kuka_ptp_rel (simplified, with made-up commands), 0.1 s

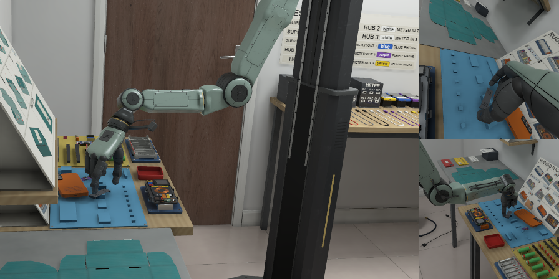R joints 11 16 74 26 -62 -47, 664 -19 45, 1 0 -100, 88 48 1, 51, tips 19 8 149, 20 104 150, 8 53 89, -13 48 79. Torso joints 779. Camera 1319 1510 705, -53 -80 -29, -85 53 9

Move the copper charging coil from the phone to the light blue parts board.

PTP_REL {A1 -0.58, A2 -2.13, A3 3.91, A4 0.02, A5 -1.95, A6 0.17}
GRIP(50.9)
